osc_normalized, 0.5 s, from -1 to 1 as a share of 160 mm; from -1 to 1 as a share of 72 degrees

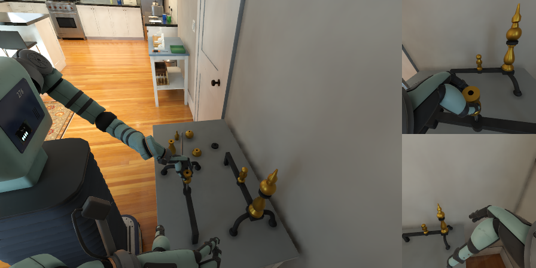R 435 -420 1216, 35 61 -71, 86 -50 0, 81, tips 13 -10 103, 18 89 104, 3 90 105. L 522 -99 945, 25 -53 -81, -90 -44 1, 16, tips 13 -23 105, 17 -49 105, 3 -52 105. Base. Camera 401 -538 1552, 27 72 -64, 95 -30 6

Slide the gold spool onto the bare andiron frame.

[0.000, 0.000, 0.000, 0.000, 0.000, 0.000, -1.00, 0.000, 0.000, 0.000, 0.000, 0.000, 0.000, 0.000, 0.000, 0.000, 0.008, -0.004, -0.066, 0.000, 0.000, 0.000, 0.97, 0.000, 0.000, 0.000, 0.000, 0.000, 0.000, 0.000, 0.000, 0.000, 0.000, 0.000, 0.000]
